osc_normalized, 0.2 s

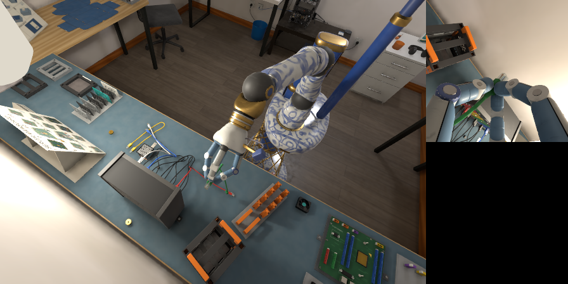R 714 -193 470, 78 -6 -62, 24 -89 38, 6, tips 0 -14 146, 4 2 142, -12 7 146. Base. Camera 896 -136 953, -49 -18 -85, -44 89 7

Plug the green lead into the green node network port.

[0.000, 0.000, 0.000, 0.000, 0.000, 0.000, 1.00, 0.000, 0.000, 0.000, -0.006, -0.002, 0.001, 0.000, 0.000, 0.000, 0.000, 0.000, 0.000]
